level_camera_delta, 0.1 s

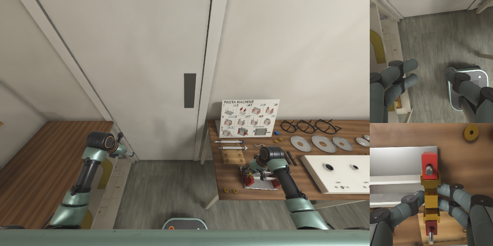R 380 752 264, -3 100 -1, -100 -3 3, 10, tips 0 -15 144, 12 13 146, -12 12 146. L -330 646 328, 0 97 24, 99 4 -16, 36, tips 0 27 146, 12 -26 147, -12 -26 147. Base. Head 0 49. Camera 844, 0 76 65, 100 0 0

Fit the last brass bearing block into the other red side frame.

R500501500500500500490t500499500i500500500 L500500500500500500501t500500500i500499500m500499500 B500500500 E500500
